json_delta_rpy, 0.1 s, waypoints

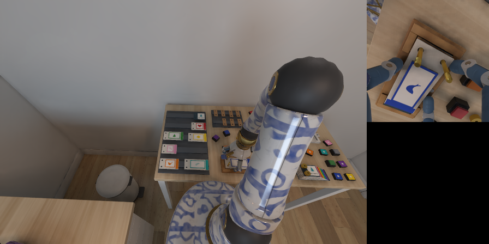R 351 -89 32, -1 -1 -100, 100 -3 -1, 72, tips 0 -47 147, 36 22 146, -37 22 146. Base. Camera 16 153 742, 62 1 -78, 2 -100 0

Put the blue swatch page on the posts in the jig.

{"arm": {"position": {"x": 0.0, "y": 0.2, "z": -0.3}, "rotation": {"roll": 0.0, "pitch": -0.1, "yaw": -0.5}, "grip": 0.55, "thumb": {"thumb_x": 0.0, "thumb_y": -1.9, "thumb_z": 0.0}, "index": {"index_x": 4.0, "index_y": 1.5, "index_z": 0.0}, "middle": {"middle_x": -3.5, "middle_y": 1.5, "middle_z": 0.0}}, "base": {"forward": 0.1, "left": 0.3, "turn_left": 0.0}}
